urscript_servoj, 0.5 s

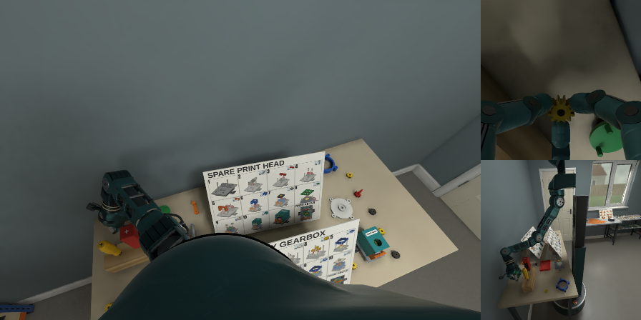R joints -33 34 53 38 -88 87, 447 315 62, 3 -3 -100, 57 -82 4, 21, tips 0 -18 152, 16 9 151, -16 9 151. Torso joints 822. Base. Camera 100 -17 856, 55 -13 -82, -23 -97 0
servoj([-0.5827, 0.5981, 0.9188, 0.6569, -1.5435, 1.5122])
rq_move(219)
set_thumb([0.000, -0.018, 0.152])
set_index([0.016, 0.009, 0.151])
set_middle([-0.016, 0.009, 0.151])
set_torso([0.822])
set_base([0.000, 0.000, 0.0000])

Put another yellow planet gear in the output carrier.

servoj([-0.6733, 0.5881, 1.2404, 0.3221, -1.7903, 1.6474])
rq_move(244)
set_thumb([0.000, -0.008, 0.146])
set_index([0.004, 0.002, 0.144])
set_middle([-0.004, 0.002, 0.144])
set_base([0.000, 0.000, 0.0003])
